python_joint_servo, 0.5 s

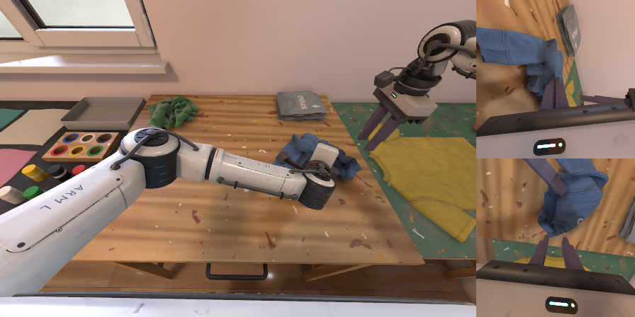R joints 101 55 -102 80 -83 89 -66, 520 -381 938, 0 0 -100, 100 1 0, 34. L joints 74 -14 -104 80 11 -65 1, 512 -256 888, 76 -44 -47, 41 -23 88, 3. Torso joints 342. Base. Camera 146 1 1306, 63 1 -77, 1 -100 0
right.servo_j([1.771, 0.967, -1.777, 1.399, -1.451, 1.552, -1.158])
right.gripper.move(0.034)
left.servo_j([1.286, -0.237, -1.816, 1.402, 0.198, -1.129, 0.017])
left.gripper.move(0.003)
torso.move(0.342)
base.move(0.000, 0.000, 0.000)

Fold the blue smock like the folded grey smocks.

left.servo_j([1.334, -0.200, -1.771, 1.483, 0.244, -1.170, -0.016])
left.gripper.move(0.005)
